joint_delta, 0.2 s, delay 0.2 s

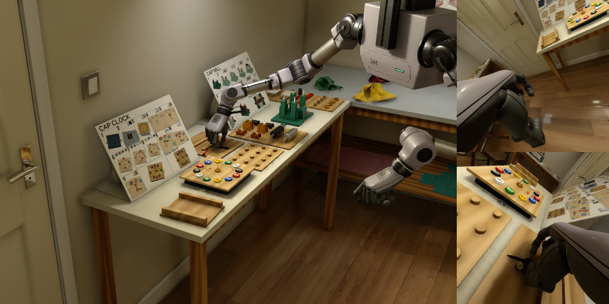R joints 4 46 67 77 -53 -54, 434 -574 19, 0 0 -100, 91 41 0, 7, tips 16 31 108, 22 62 110, 5 44 75, -11 40 67, -27 38 59. L joints -9 39 127 45 -73 -7, 420 330 173, 0 0 -100, -87 50 0, 28, tips 16 -17 109, 24 -76 110, 5 -43 74, -11 -40 65, -27 -38 59. Torso joints 619. Base. Camera 1546 1363 1037, -47 -78 -42, -86 51 0

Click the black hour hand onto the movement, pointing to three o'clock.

R512486476495502480501t500500500i500500499m500500500r500499499l500500500 L500500500500500500499t500499500i501500500m500500500r500500500l500500500 B500500500
